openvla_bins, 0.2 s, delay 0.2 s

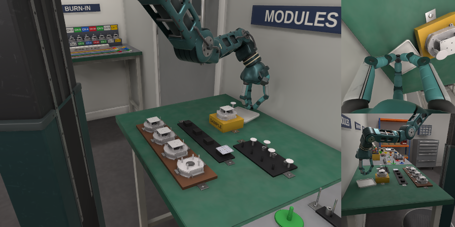R 301 -32 934, 2 91 42, -88 -18 44, 12, tips 0 -14 152, 12 7 152, -13 7 152. Base. Camera 429, -2 -91 -42

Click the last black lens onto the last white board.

128 128 128 128 129 128 0 128 128 128 128 128 128 128 128 128 101 129 105
